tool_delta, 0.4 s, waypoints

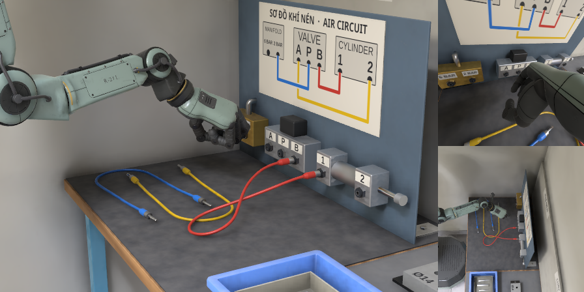R -1 456 1521, 9 89 45, 98 0 -19, 10, tips 22 36 128, 23 77 130, 8 52 90, -13 48 80. Base. Camera 556, 0 29 96, 100 2 0

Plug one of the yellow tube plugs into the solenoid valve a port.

R502449540525501454501t499499500i500500500m500500500r500500499 B500500500
